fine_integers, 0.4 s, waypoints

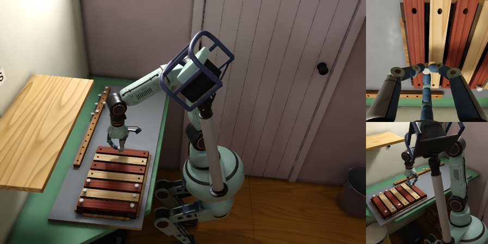R 360 107 105, 1 -1 -100, 58 81 0, 11, tips 0 -14 146, 11 6 146, -12 7 146. Base. Camera 182 1256 1262, -7 -76 -65, -100 3 6
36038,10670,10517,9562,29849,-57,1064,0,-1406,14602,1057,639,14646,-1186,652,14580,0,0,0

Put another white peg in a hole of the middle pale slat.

28986,20933,10981,9585,29939,33,0,0,-16,13908,-594,-436,13618,336,-309,13670,-18,4,0
